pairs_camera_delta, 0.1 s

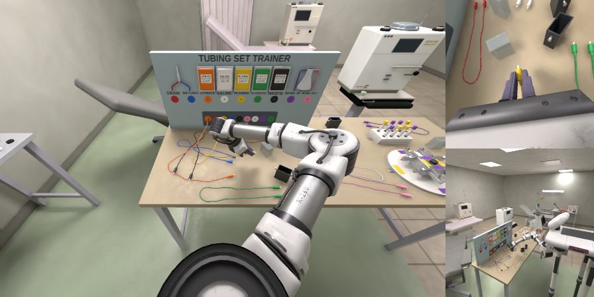R 130 16 749, 64 41 65, 25 69 -68, 11. Base. Head 0 45. Camera 625, 0 -71 -71

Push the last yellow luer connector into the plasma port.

position x=-21 y=-36 z=-51 rotation rx=-2.0 ry=-5.7 rz=-2.8 grip=-11 | base forward=+0 left=+0 turn_left=+0.0 | head pan=+0.1 tilt=+0.0
